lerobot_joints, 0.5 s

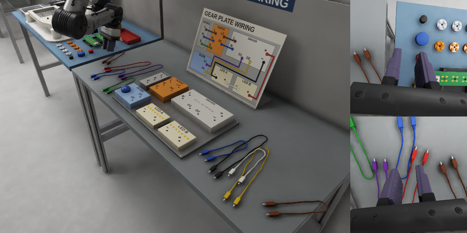R joints -45 16 -29 132 -1 -103 28, 10 -149 135, -34 -3 -94, -9 100 0, 25. L joints 3 31 -79 127 44 -103 82, 20 88 156, -57 5 -82, 9 100 0, 26. Torso joints 621. Base. Camera -532 -1385 714, 48 62 -62, 78 -62 -1
{"right_j1.pos": -45.5, "right_j2.pos": 15.5, "right_j3.pos": -29.2, "right_j4.pos": 132.0, "right_j5.pos": -1.3, "right_j6.pos": -103.3, "right_j7.pos": 27.7, "right_grip.pos": 27, "left_j1.pos": 3.3, "left_j2.pos": 31.3, "left_j3.pos": -79.1, "left_j4.pos": 126.5, "left_j5.pos": 43.8, "left_j6.pos": -102.6, "left_j7.pos": 82.3, "left_grip.pos": 27, "t1.pos": 621.1, "forward.pos": 0.0, "left.pos": 0.0, "turn_left.pos": 0.0}

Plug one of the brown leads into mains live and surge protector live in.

{"right_j1.pos": -45.7, "right_j2.pos": 15.5, "right_j3.pos": -29.3, "right_j4.pos": 133.1, "right_j5.pos": -1.5, "right_j6.pos": -104.2, "right_j7.pos": 27.7, "right_grip.pos": 27, "left_j1.pos": 3.3, "left_j2.pos": 31.3, "left_j3.pos": -78.9, "left_j4.pos": 127.5, "left_j5.pos": 44.0, "left_j6.pos": -103.4, "left_j7.pos": 82.9, "left_grip.pos": 27, "t1.pos": 604.8, "forward.pos": 0.0, "left.pos": -0.1, "turn_left.pos": 0.0}
